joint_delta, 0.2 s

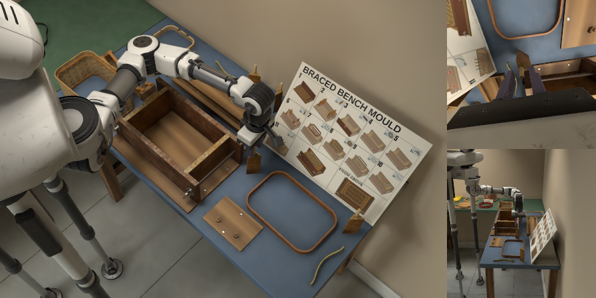R joints -52 81 87 116 -83 -97 2, 681 -45 127, 0 0 -100, -91 -42 0, 30. Torso joints 685. Base. Camera 286 -673 1264, 23 49 -84, 90 -43 -1

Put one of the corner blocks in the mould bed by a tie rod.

R500500500500500500500470
